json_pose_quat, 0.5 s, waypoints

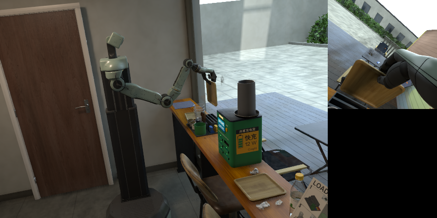R 36 752 374, -1 30 -96, 0 96 30, 2, tips 20 45 148, 30 66 150, 8 66 150, -14 51 68. Base. Camera 2092 13 881, -94 15 -31, 19 98 -11
{"arm": {"position": [0.036, 0.752, 0.374], "rotation": [0.003, 0.000, -0.989, -0.149], "gripper": 0.002, "thumb": [0.020, 0.045, 0.148], "index": [0.030, 0.066, 0.150], "middle": [0.008, 0.066, 0.150], "ring": [-0.014, 0.051, 0.068]}, "base": [0.000, 0.000, 0.000]}

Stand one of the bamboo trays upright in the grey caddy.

{"arm": {"position": [0.036, 0.769, 0.327], "rotation": [0.010, -0.004, -0.988, -0.156], "gripper": 0.000, "thumb": [0.023, 0.068, 0.139], "index": [0.028, 0.053, 0.145], "middle": [0.007, 0.055, 0.144], "ring": [-0.013, 0.051, 0.068]}}
